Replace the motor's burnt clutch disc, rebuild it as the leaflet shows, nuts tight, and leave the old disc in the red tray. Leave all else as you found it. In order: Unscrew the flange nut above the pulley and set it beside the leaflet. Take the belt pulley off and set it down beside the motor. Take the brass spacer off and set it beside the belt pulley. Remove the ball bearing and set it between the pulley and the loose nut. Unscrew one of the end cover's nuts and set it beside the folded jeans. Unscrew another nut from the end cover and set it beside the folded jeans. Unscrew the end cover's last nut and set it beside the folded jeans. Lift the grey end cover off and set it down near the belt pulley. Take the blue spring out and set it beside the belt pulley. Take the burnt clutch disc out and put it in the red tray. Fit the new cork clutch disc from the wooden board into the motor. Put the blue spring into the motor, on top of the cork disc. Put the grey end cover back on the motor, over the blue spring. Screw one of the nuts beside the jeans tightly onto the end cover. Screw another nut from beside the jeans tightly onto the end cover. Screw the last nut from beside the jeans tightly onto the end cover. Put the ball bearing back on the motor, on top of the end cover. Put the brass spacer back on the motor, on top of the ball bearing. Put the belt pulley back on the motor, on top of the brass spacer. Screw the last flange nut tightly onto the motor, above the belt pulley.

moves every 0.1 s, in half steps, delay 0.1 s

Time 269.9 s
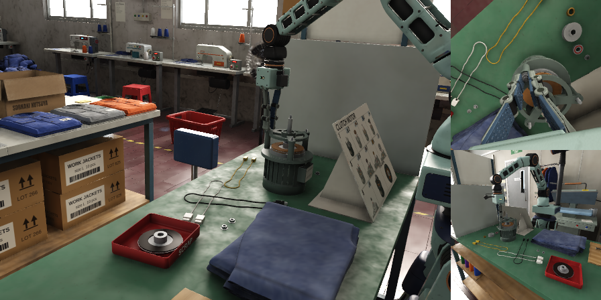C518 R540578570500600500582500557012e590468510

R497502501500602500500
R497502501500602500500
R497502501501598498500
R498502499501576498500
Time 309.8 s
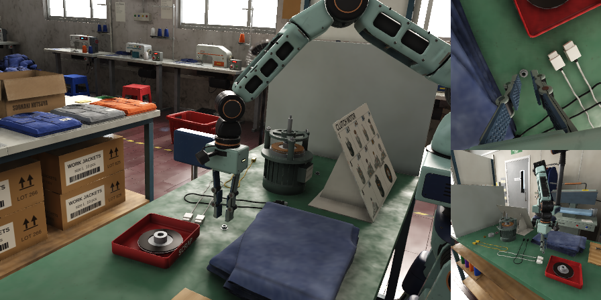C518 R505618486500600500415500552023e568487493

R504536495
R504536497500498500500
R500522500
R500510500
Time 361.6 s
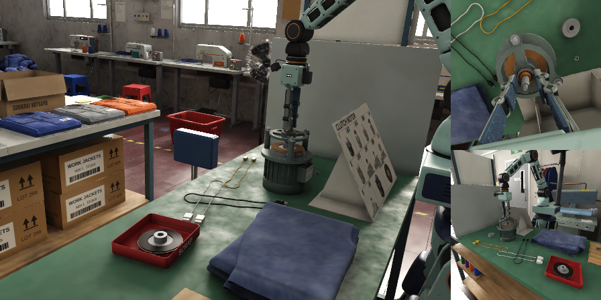C518 R556574561500600500552500586034e610456511

R501430507
R505420518
R511442545
R517476575
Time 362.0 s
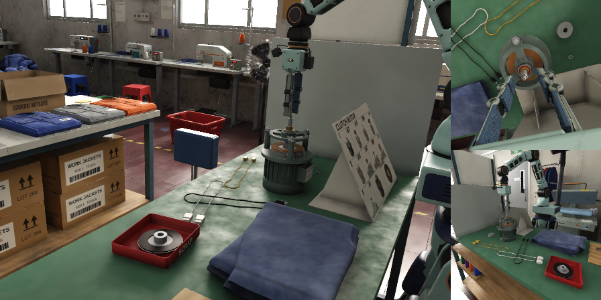C518 R556561563499600500552500586053e613453507

R521502595
R521508599
R521508595
R521508595
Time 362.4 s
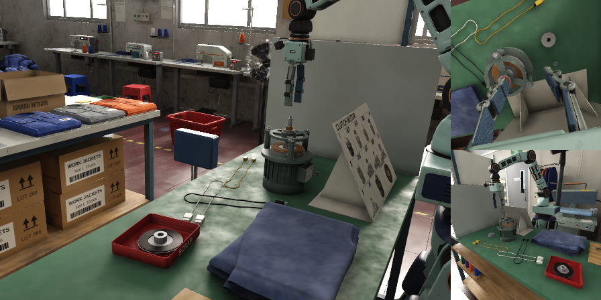C518 R560558581500600499552501586071e612458517

R520512592
R520518592
R514528567
R508538535
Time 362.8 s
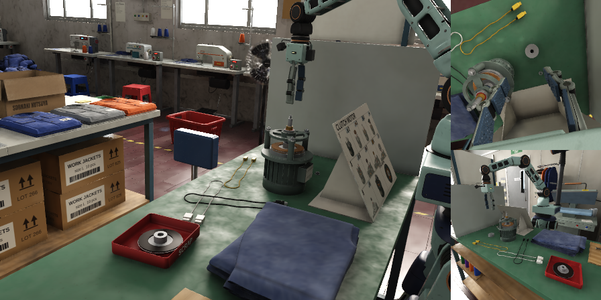C518 R565561601500600499552501586071e610467530

R502530510
R502514501
hold
hold
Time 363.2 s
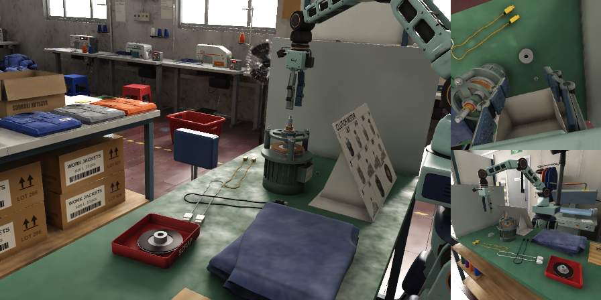C518 R566567606500600499552501586071e609471533

R498524499
R497550501
R499566502
R500564500
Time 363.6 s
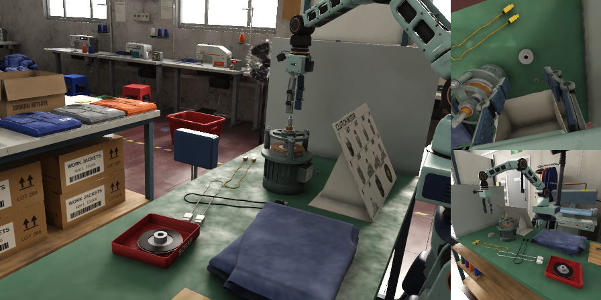C518 R566572606500600500552500586071e608473534

R501564498
R500564500
R500566500
R500566500
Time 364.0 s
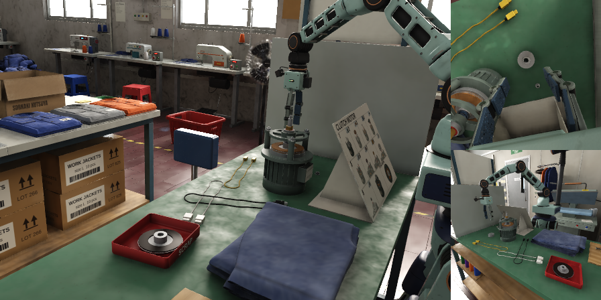C518 R566586606500600500552500586071e606477538

R500564500
R500566500
R499564502
R500564500
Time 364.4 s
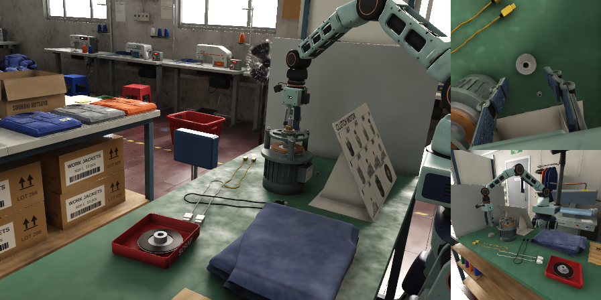C518 R566600606500600500552500586071e604484541

R500556500
R500548500
R500528500
hold
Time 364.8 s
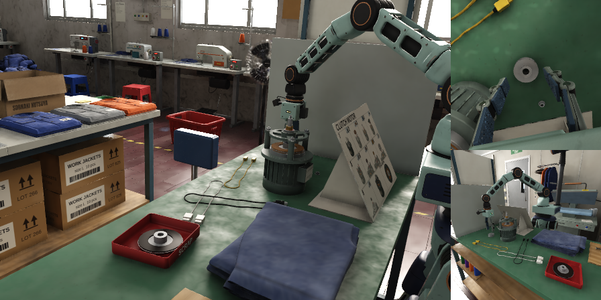C518 R566613606500600500552500586071e602491545

hold
hold
hold
R500520500
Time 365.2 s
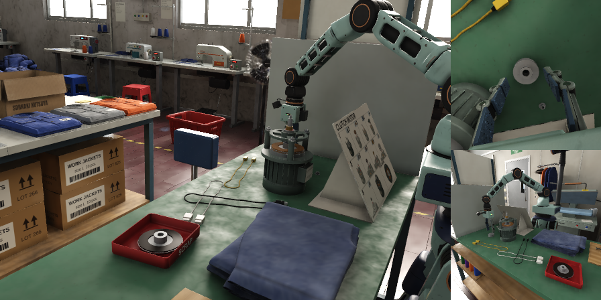C518 R566614606500600500552500586071e602491545

R500538500
R501544503
R501536503
R502528501
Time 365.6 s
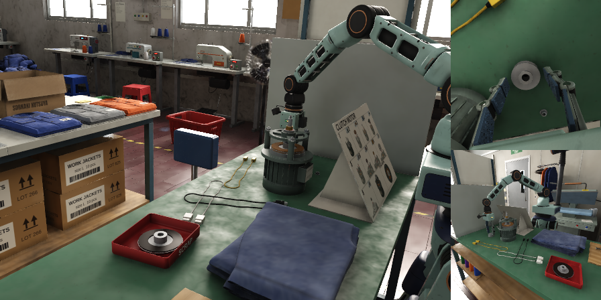C518 R566621606500600500552500586071e601495546

R500518500
R500510500
hold
hold
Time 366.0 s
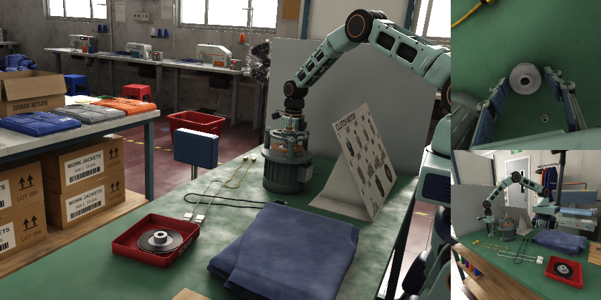C518 R566625606500600500552500586071e600498548

R500500500500500500460
R500500500500500500460
R500500500500500500460
R500500500500500500460
R500500500500500500490
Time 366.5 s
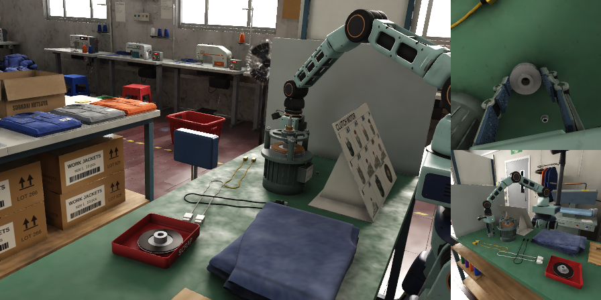C518 R566625606500600500552500586057e600498548

R500500500500500500490
R500500500500500500490
hold
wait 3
R500466500
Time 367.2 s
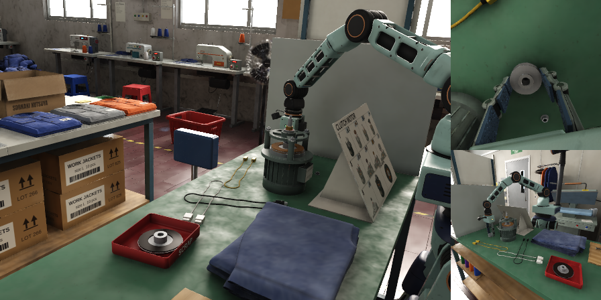C518 R566625606500600500552500586057e600498548

R501430498
R499404493
R498396486
R493392481
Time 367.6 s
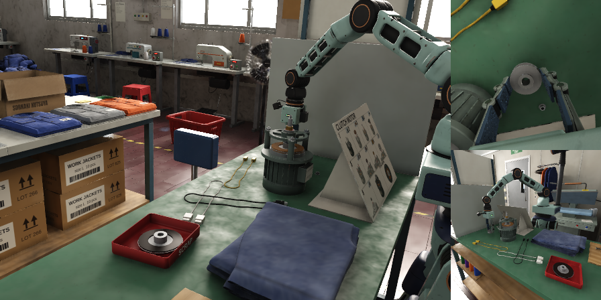C518 R566612605500600500552500586057e602489544

R495392478
R495394478
R494392475
R493396468
